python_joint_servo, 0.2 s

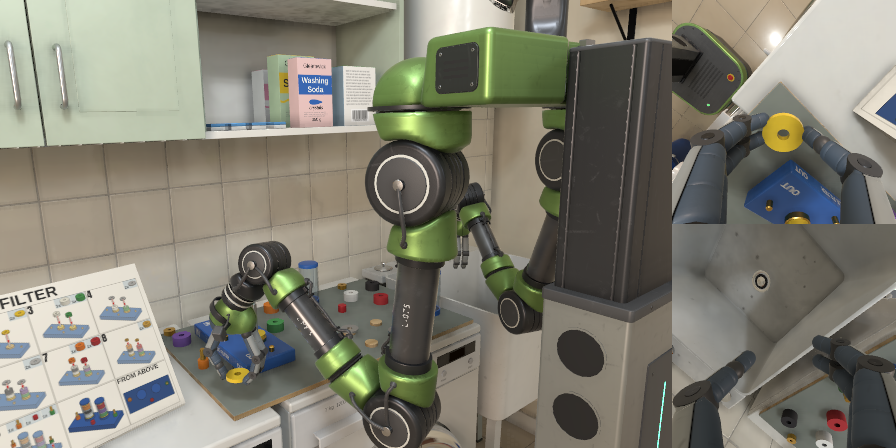R joints 19 13 124 -18 -86 -165, 535 -422 127, 18 -16 -97, -73 64 -24, 62, tips 0 -40 146, 12 39 147, -12 39 147. L joints 21 -2 137 -12 -97 -167, 408 373 74, 0 0 -100, 76 65 0, 34, tips 0 27 145, 12 -24 147, -12 -26 147. Torso joints 566. Base. Camera -416 737 546, 79 -58 -21, -60 -80 -3
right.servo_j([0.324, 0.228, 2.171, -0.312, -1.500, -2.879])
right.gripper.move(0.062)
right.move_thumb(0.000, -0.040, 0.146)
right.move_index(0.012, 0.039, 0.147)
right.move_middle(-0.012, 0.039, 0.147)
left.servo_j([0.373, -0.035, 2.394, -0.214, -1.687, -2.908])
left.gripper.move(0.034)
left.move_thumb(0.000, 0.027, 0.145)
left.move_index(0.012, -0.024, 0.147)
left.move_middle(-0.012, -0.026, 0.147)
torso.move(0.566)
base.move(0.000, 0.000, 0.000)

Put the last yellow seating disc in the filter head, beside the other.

right.gripper.move(0.063)
right.move_thumb(0.000, -0.041, 0.146)
left.servo_j([0.250, 0.146, 2.314, -0.260, -1.794, -2.883])
left.gripper.move(0.019)
left.move_thumb(0.000, 0.013, 0.141)
left.move_index(0.012, -0.012, 0.143)
left.move_middle(-0.012, -0.013, 0.144)
